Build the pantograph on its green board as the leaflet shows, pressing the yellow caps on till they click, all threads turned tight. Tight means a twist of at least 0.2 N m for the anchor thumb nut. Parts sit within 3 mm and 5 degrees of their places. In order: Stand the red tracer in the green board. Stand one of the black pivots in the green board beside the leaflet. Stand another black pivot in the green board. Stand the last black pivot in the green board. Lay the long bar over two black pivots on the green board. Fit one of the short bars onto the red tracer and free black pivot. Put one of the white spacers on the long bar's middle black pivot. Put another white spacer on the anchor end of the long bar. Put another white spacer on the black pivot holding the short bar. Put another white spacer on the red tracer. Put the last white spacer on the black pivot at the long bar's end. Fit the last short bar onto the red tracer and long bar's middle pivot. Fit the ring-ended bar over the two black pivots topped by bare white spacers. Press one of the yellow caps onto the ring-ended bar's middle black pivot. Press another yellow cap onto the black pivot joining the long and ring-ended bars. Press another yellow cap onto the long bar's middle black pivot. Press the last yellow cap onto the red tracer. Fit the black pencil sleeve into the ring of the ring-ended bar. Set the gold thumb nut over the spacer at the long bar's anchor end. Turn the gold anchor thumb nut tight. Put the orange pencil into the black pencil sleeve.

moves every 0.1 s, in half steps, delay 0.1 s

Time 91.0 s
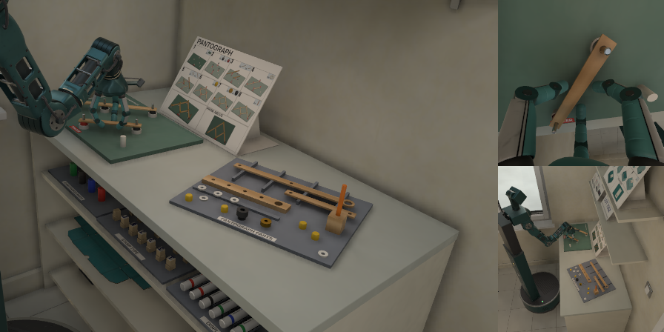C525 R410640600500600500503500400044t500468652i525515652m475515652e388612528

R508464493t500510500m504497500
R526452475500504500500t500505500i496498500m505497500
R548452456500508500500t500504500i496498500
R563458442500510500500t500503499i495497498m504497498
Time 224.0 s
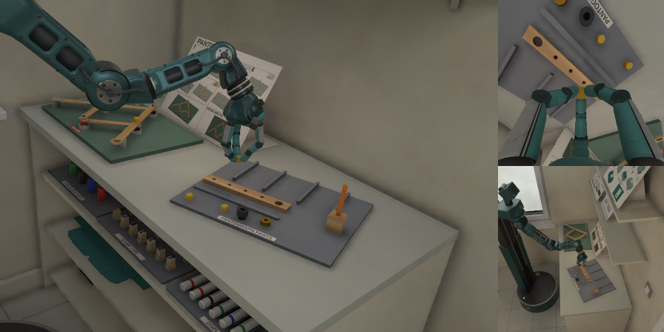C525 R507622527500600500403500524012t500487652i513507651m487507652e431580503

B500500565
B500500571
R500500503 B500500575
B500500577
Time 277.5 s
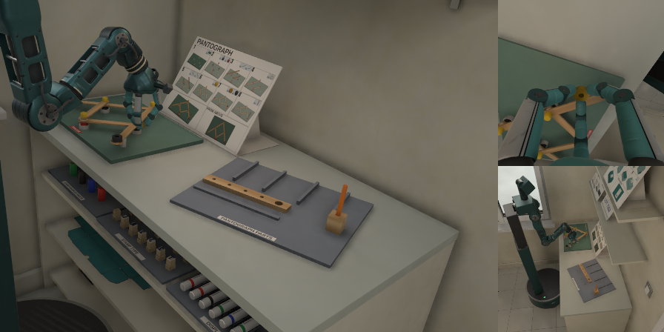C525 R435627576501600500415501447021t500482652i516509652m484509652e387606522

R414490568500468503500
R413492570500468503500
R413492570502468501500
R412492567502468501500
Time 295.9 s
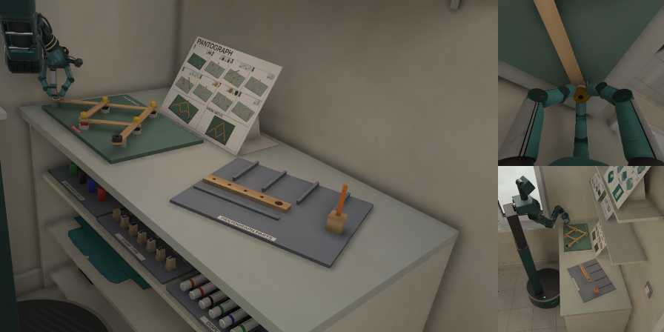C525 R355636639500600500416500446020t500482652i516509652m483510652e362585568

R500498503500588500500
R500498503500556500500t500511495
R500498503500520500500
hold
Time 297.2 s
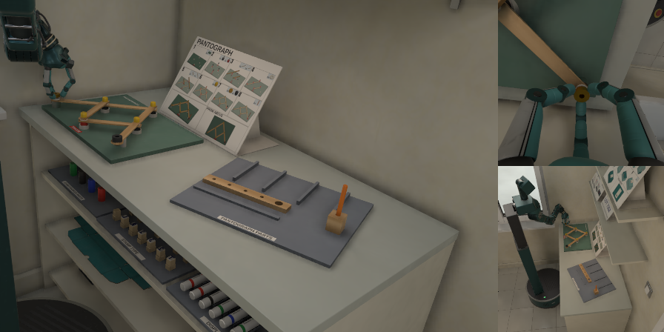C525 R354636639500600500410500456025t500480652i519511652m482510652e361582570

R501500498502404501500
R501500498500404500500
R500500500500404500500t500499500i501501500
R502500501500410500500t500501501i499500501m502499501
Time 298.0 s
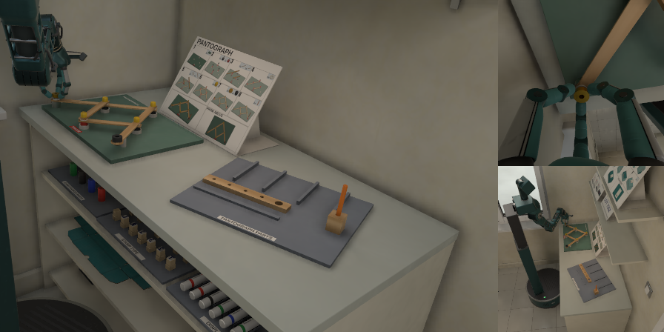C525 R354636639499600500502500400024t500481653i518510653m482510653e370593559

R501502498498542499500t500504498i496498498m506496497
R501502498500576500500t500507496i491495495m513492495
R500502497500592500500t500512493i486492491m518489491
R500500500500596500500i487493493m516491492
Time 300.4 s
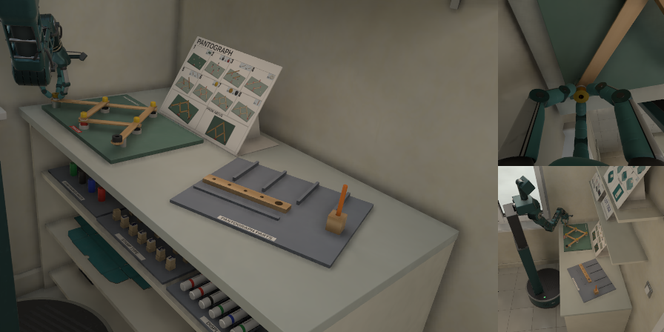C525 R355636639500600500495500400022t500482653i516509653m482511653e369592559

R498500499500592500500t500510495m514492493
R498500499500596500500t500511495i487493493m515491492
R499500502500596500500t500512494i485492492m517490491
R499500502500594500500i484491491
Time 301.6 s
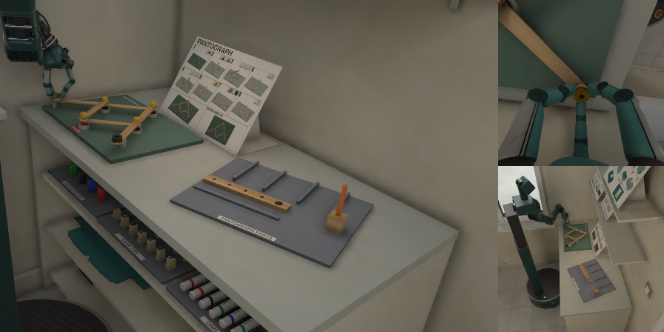C525 R354636639500600500414500448025t500480653i518510653m481511653e362585567

R500500500500404500500i502501499m499501500
R503500500500404503500t500498500
R503500500500404503500
R503500500500412500500t500501501i498499501m503498500
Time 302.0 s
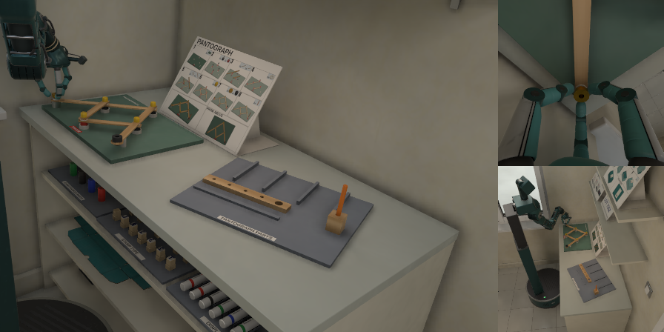C525 R354636639500600500462499408030t500478652i520511652m479512653e367591561

R502500501501446498500t500504501i497498501m505497500
Rt500505500i496498500
R501502498500502500500t500506500i495497500m501500500
R501502498500512500500t500506499i497499499
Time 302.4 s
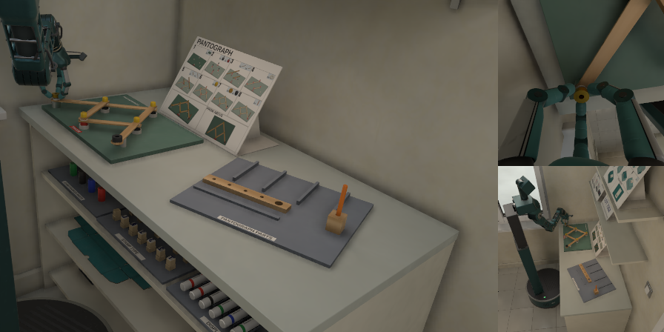C525 R354636639500600500503500400024t500481653i518510653m482511653e370593559

R501502498500542500500t500503498i496498498m506497497
R501502498499576502500t500507496i490495495m513493494
R498500499500592500500t500512494i485492492m518490491
R500500500498596499500i487493493m516491492
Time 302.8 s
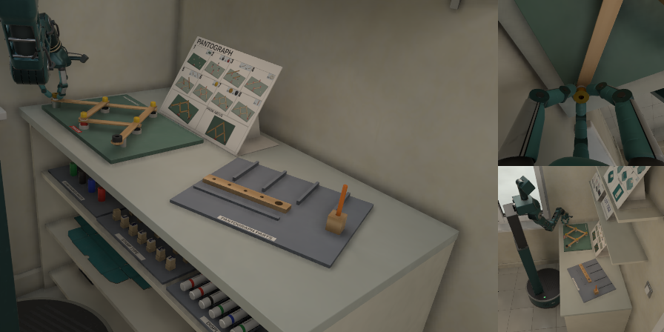C525 R355636639499600500472500404021t500482653i516509652m482510653e368592560

R500500500500596500500t500513494i485492492m517490491
R500498500500596500500i484491491
R499498502500594500500
R499498502501588498500
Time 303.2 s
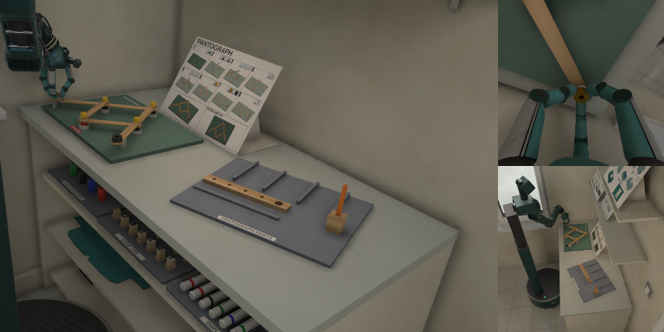C525 R355636639499600500416499446020t500483652i516509652m483510652e362585568

R499498502501556498500
hold
hold
R500498503t500509496i489494494m512493494
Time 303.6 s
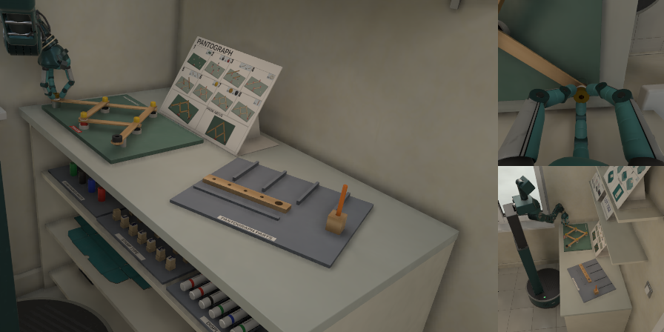C525 R355637639501600500401501486020t500483652i516509652m483510652e360578574

Rt500507497i492496496m509495496
R500498503500498500500t500502499i497498499m503498499
R499500502500490500500t500499500i499500500m499500500
R499500502500458500500t500499500i501500500
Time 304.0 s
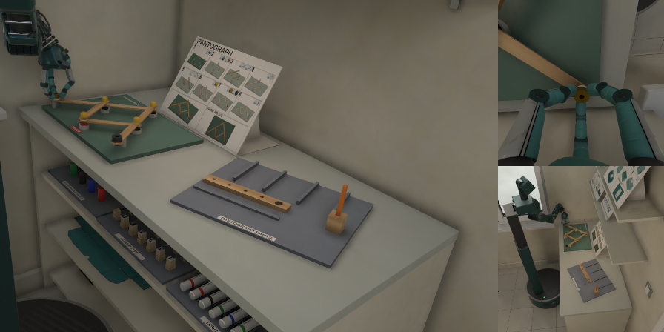C525 R355636639500600500401500485021t500483652i517510652m483510653e360578574

R500500500499422502500t500498500m498501500
R500500500500406500500t500498500i501501499m498501500
R501502498502404501500t500497499i502501499m496502500
R501502498500404500500i503501499m498501499
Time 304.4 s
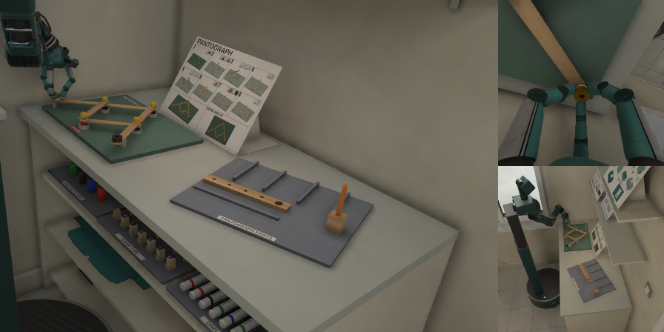C525 R354636639500600500425500434026t500480653i519511653m481511653e364588565

R503500500500404500500t500498500i501501500m499500500
R501500498500404500500t500498500
R503500500502412501500t500502500i499499500m502499500
R502500501502446501500t500504500i496498500m504498500
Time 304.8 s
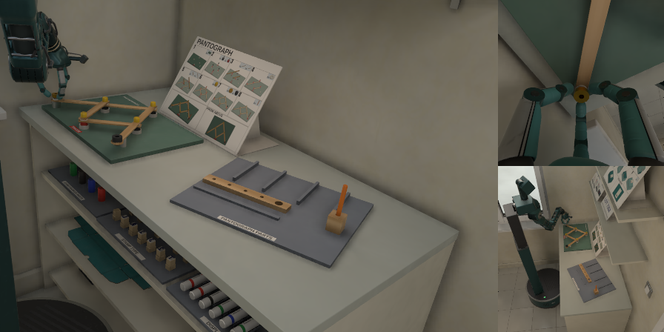C525 R354636639500600500487500401030t500477652i520512652m479512653e370593559

R500500500500484500500m504497500
Rt500504500i496498500m501500500
R501502498500512500500t500504500i496498500
R501502498500544500500t500501499i498499499m504498498
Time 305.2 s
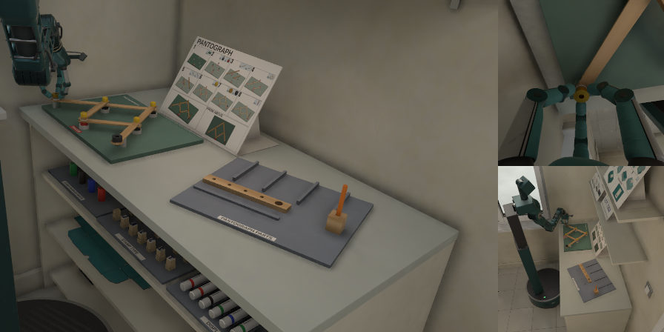C525 R354636639500600500501500400024t500481652i517510653m481511653e370593559

R501502498500576500500t500505497i492496496m511494495
R498500499500592500500t500510495i488493493m516491492
R499500502498596499500t500511495i488493493
R499500502498596499500t500512495i487492493m516490492
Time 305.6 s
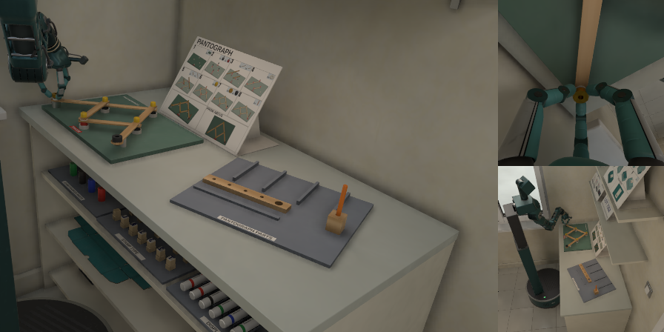C525 R355637639499600500455500411021t500482652i516509652m482510652e367591561

R499498502500594500500i486492492m517490491
R499498502501594498500
R500498503501588498500t500508496i489494494m512493494
R500498503500554500500t500503498i496498498m504497498
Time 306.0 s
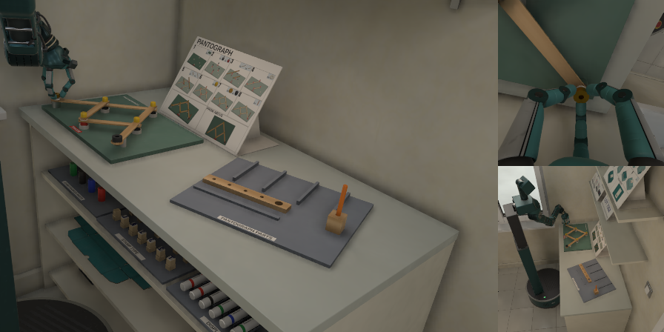C525 R355637639500600500405500470020t500483652i516509652m483510652e360579573

R500498503500510500500t500499500i501500500m499500500
R500498503499460502500t500499500m499501500
R499500502499422502500t500498500i501500500m498501500
R500500500500406500500t500498500i501500500m498501500
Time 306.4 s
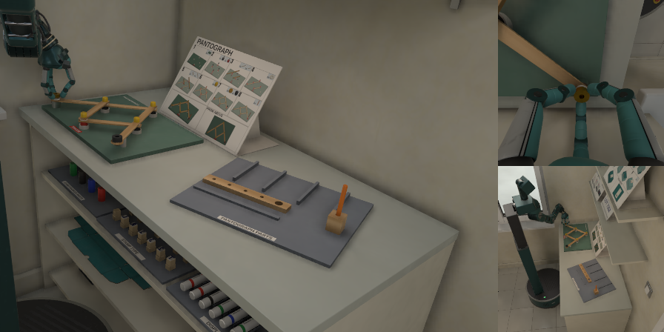C525 R355636639500600500407500464024t500481652i518511652m482511652e361582570

R500500500502404501500t500498500
R501500498502404501500i501500499
R501502498500404500500
R501500498500404500500t500499500i501500500
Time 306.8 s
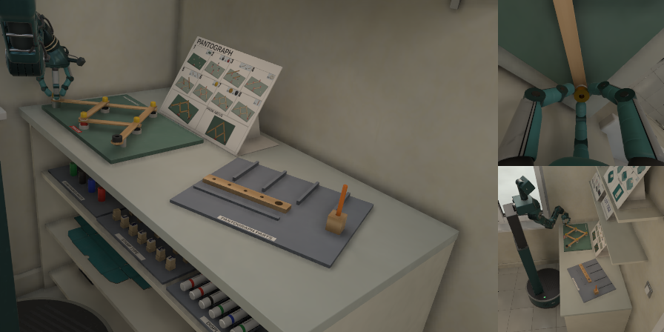C525 R354636639500600500453500411027t500479652i519511652m480511652e367591561

R502500501502410501500t500501501i499500501m502499500
R502500501502446501500t500504501i498499501m504498500
R502500501500484500500i497498500
R501500498500502500500t500505500i496498500m500500501
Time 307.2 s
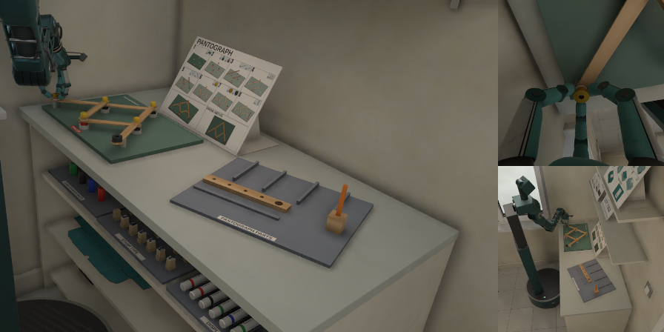C525 R355636639500600500502500400026t500480653i519511652m481511652e370593559

R501500498500512500500t500501500i496498500m499500500
R501502498498542499500t500504498i497498498m505497497
R501502498498576499500t500509496i491495495m512493494
R498500499500592500500t500511495i490494494m514492493
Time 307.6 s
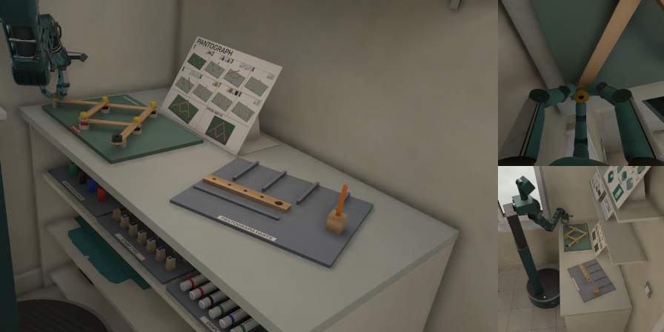C525 R355636639500600500488500401022t500482653i516509653m481511653e369592559

R498500499500596500500t500512494i489494494m514491493
R500500500500596500500t500513494i487493493m515491492
R499498502500594500500t500513493i486492492m517490491
R499498502500594500500
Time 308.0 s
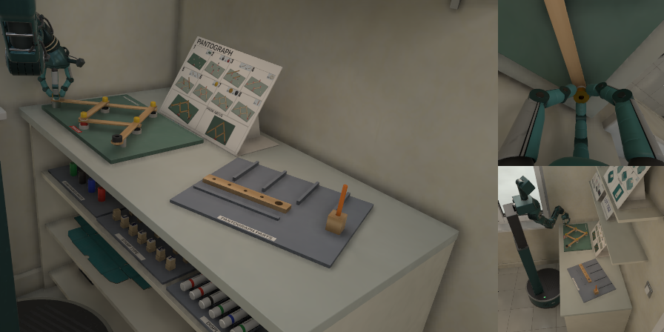C525 R355637639500600500427500432020t500483652i515509652m483510652e364587565

R499498502500588500500t500510496i489494495m513492494
R499498502501554498500t500503499i496498498m504497498
R500498503500510500500t500499500i501500500m499500500
R500498503499460502500t500499500m499501500
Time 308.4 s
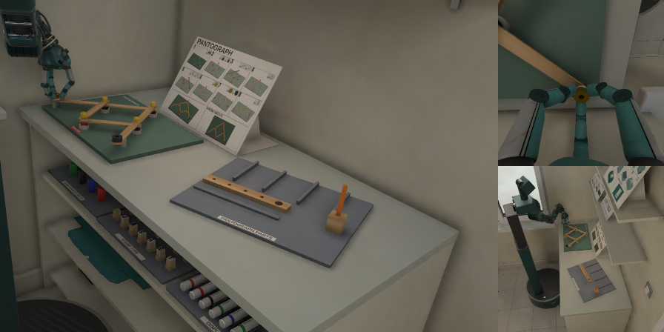C525 R355637639500600500401500484021t500483652i516509652m483510652e360578574

R499500502500422500500t500498500i501501500m498501500
R500500500500406500500t500498500i501501500m498501500
R500500500500404500500t500497500i502501499m497502500
R500500500502404501500m499501500
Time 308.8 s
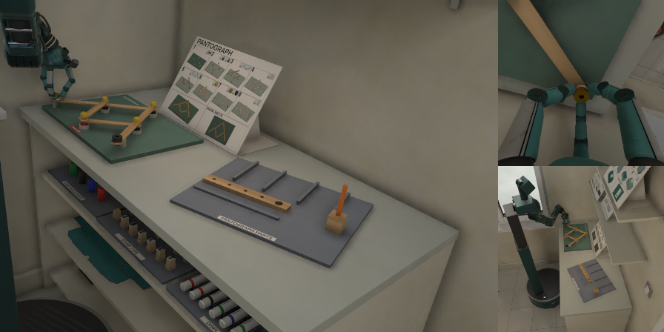C525 R354636639500600500420500441026t500480653i518511652m481511652e362585567

R501502498502404501500t500497500
R501500498500404500500i501500501
R502500501500410500500t500504500i499500501m502499500
R502500501502446501500t500506500i497498501m504498500
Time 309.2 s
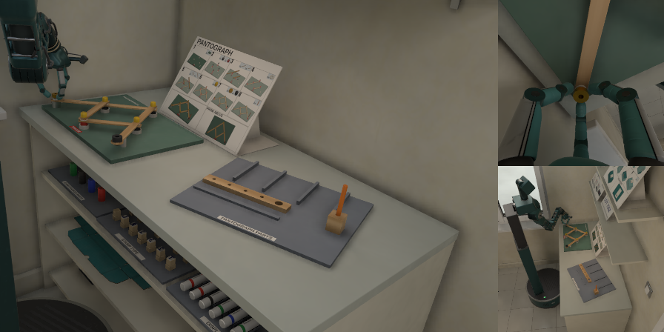C525 R354637639500600500479500402030t500477653i520512652m479512652e368592560

Rt500506500i496498500m504498500
R501500498500502500500t500506500i495497500m504498500
R501500498498512499500t500501499i495497500m499500500
R501502498498544499500t500504498i497498498m504498498
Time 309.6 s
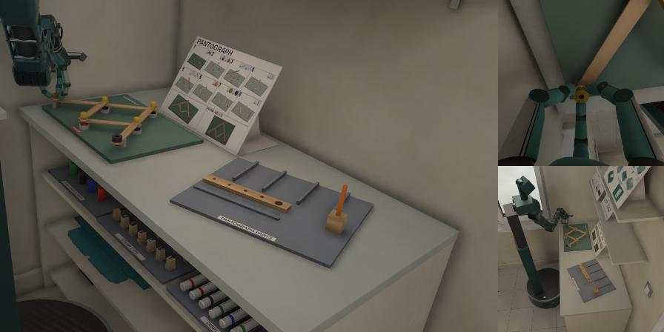C525 R354636639500600500502500400023t500482654i517510653m481511653e371593559

R501502498500576500500t500509496i492495495m510494495
R498500499500592500500t500513494i489494493m515491492
R497500500500594500500t500513494i487493493m516491492
R497500500500596500500t500513493i486492492m517490491
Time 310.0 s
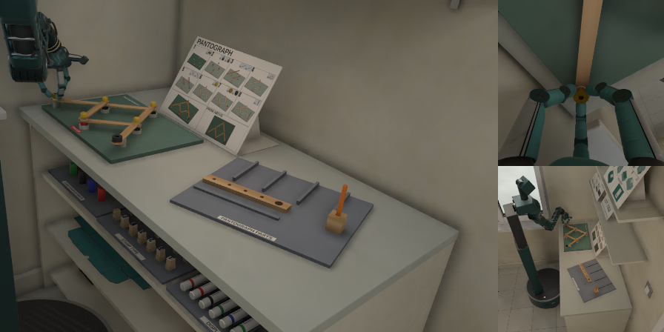C525 R355637639500600500455500411021t500483653i515509652m482511652e367591561

R497498500500596500500t500513494i485492492m518489491
R497498500500596500500
R498498503498588499500i485492492
R498498503498554499500
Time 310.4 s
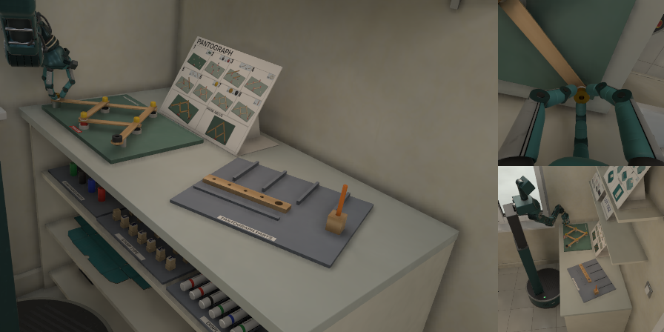C525 R355637639499600500407500462020t500484652i516509652m482510652e361582570

R498498503500520500500
hold
R498498503500500500500
hold
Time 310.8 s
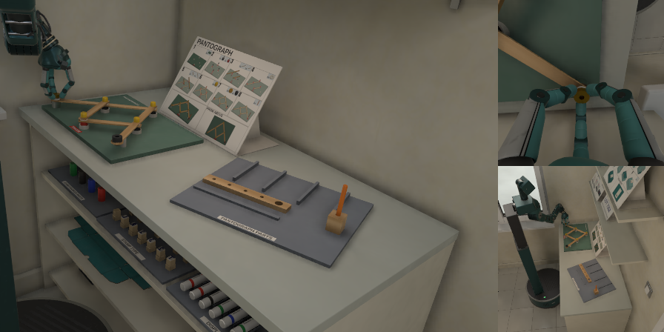C525 R355637639500600500401500486020t500484652i516509652m482510652e360577574

hold
R498498503502496501500t500510496i488494494m513492494
R498498503502488501500t500503499i496498498m505497498
R498498503499456502500t500499500i501500500m499500500
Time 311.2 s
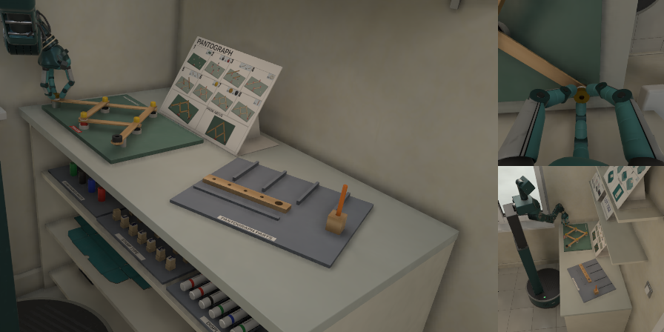C525 R355637639501600500401501485020t500484652i516509652m482510652e360578574

R498500503499422502500
R499500502500406500500t500499499i501501500m498501500
R500500500500404500500t500498499i501501499m497501500
R500500500502404501500t500497499i503502499m497502500
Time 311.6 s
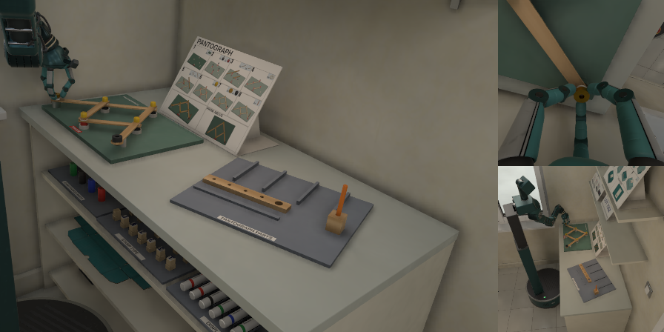C525 R354637639500600500419500441024t500481653i518510653m481511652e362585567

R501500498502404501500t500497500m499501500
R501500498500404500500t500497500i501501500
R503500500500410500500t500502500i499499501m503498500
R502500501502446501500t500504500i497498501m504497500
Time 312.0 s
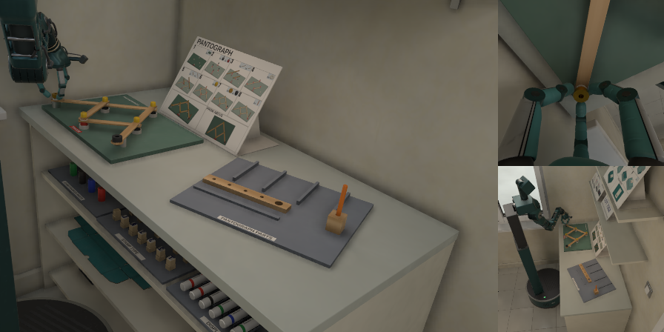C525 R354637639500600500479500402030t500478652i521512652m479512653e368592560

Rm505497500
R500500500500502500500t500504500i496497500m505497500
R501500498498512499500t500504500i495497500m500500499
R501502498498542499500t500499500i498499500m500500499
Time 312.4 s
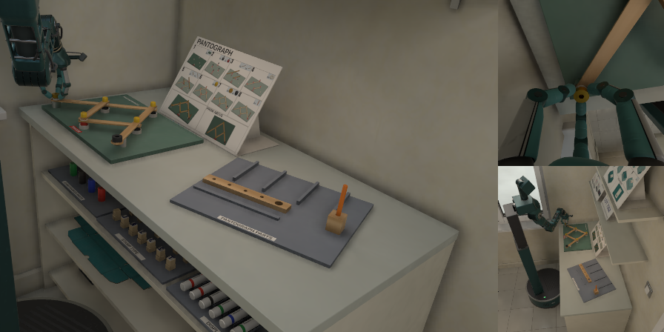C525 R354636639500600501502501400023t500481652i518510653m482510653e370593559

R501502498500576500500t500505497i494496496m508495496
R500500500500592500500t500509496i490494494m514492494
R499500502500596500500t500511495i489494494m515491493
R499498502500596500500t500512495i488493493m516491492
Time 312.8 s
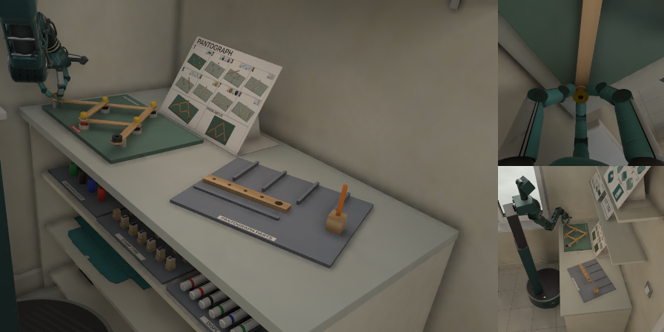C525 R355637639500600500456500410021t500482652i516509652m483510652e367591561

R499498502500594500500t500512494i486492492m517490491
R500498503500594500500t500513494i485491492m517489491
R500498503501588498500t500510496i489493494m513492494
R500498503501554498500t500503499i496498498m505497498
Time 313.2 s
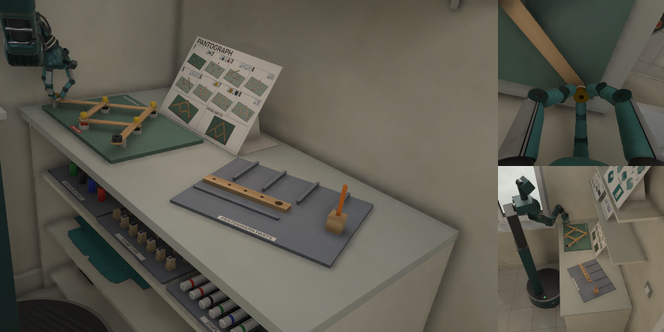C525 R355637639499600500408499462020t500482652i516509652m483510652e361582570

R500498503500510500500t500499500i501500500m499500500
R500500503499460502500t500498500m499501500
R502500501499422502500t500498500i501501500m498501500
R501500498500406500500t500498500m498501500
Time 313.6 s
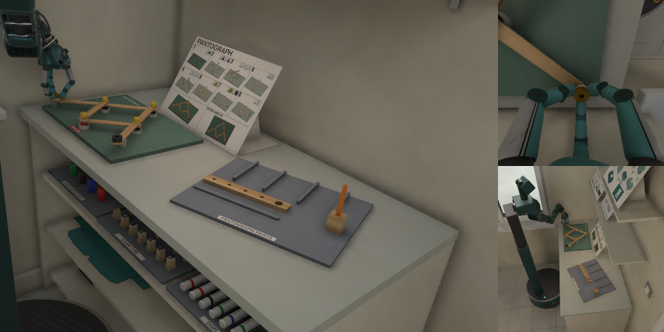C525 R354637639500600500404500472024t500481652i518510653m483510653e360580572

R500500500500404500500t500497500i501501499m497502500
R500500500500404500500
R501500498502404501500m499501500
R501500498502404501500
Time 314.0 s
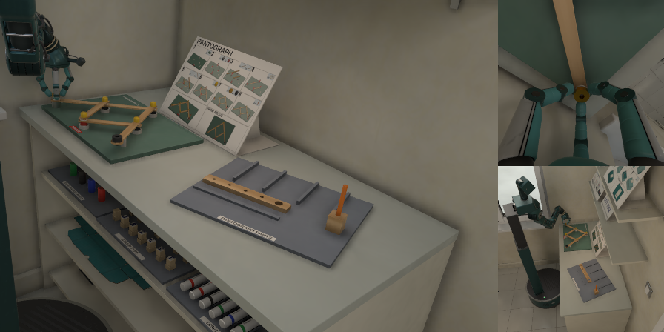C525 R354637639500600499446500416029t500478652i519511652m480512653e365589563

R503500500500412500500t500503500i499499501m503498500
R502500501500446500500t500505500i497498501m505497500
Rt500505500
R500502500500502500500t500505500i495497500m501500500
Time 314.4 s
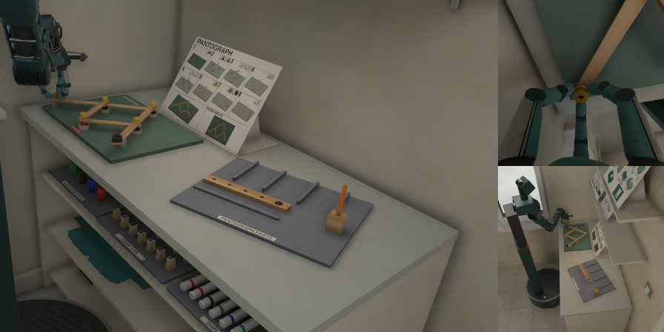C525 R355636639500600500502500400026t500480652i519511653m481511653e370593559

R501502498500512500500t500500499i497498500m500500499
R501502498500542500500t500505498i493496497m509495496
R501502498500576500500t500509495i488493493m515491493
R497500500500592500500t500510496
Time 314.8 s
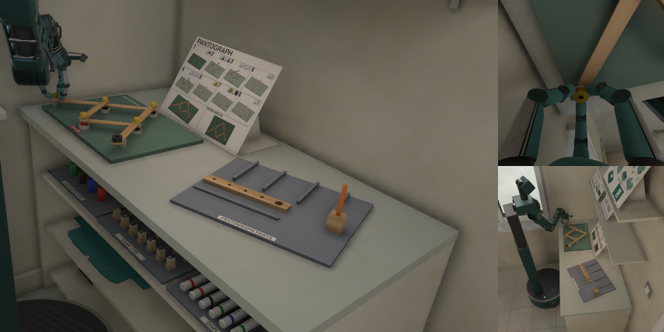C525 R355637639500600500488500401023t500481652i516509653m481511653e369592559

R499498502500596500500t500510496
R499498502500596500500t500511495i487493492m515491492
R499498502500596500500t500512494i485492491m517490491
R499498502500594500500t500512494i484491491m518489490
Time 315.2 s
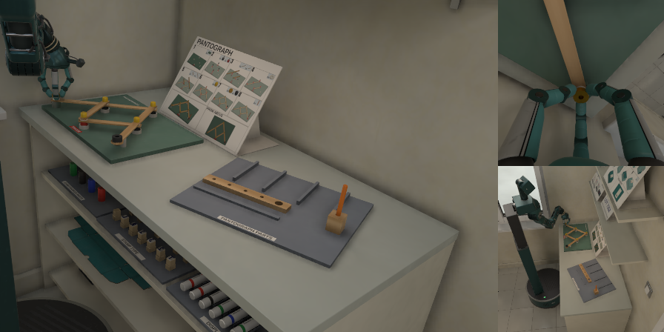C525 R355637639499600500421499439020t500483652i515509652m483510653e362585567

R500498503498588499500t500509496i488493494m513492493
R500498503498554499500t500503499i496498498m505497498
R500498503500510500500t500499500i501500500m499500500
R500498503500460500500t500498500m499501500
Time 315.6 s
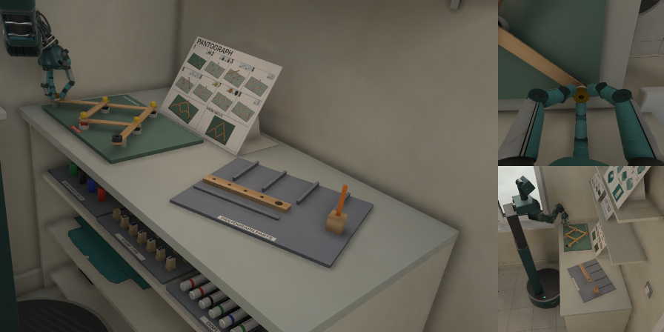C525 R355637639500600500401500484021t500482652i516509652m483510653e360578574

R499500502500422500500t500498500i501500500m498501500
R500500500500406500500t500498500i501500499m498501500
R500500500500404500500t500497500i502501499m497501500
R500500500500404500500
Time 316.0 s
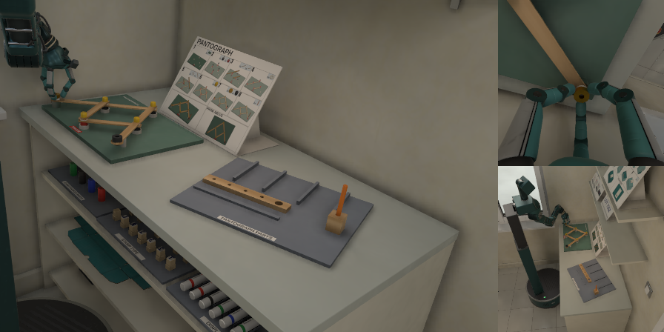C525 R354637639500600500425500434026t500479652i519511652m481511653e364587565

R501500498500404500500
R503500500502404501500t500499500
R503500500502412501500t500502500i498499500m503498499
R502500501500446500500t500504500i497498500m505497499
